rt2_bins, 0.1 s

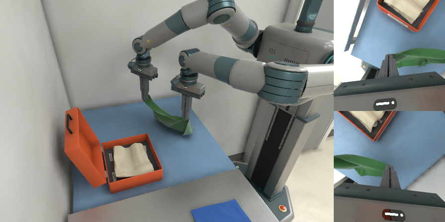R 623 -334 189, 0 0 -100, 34 -94 0, 3. L 540 -105 190, 0 -1 -100, 44 -90 1, 2. Base. Camera 1011 513 749, -43 -70 -57, -86 51 2

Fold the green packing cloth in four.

0 128 126 136 128 128 123 255 133 127 136 128 128 121 255 128 128 128
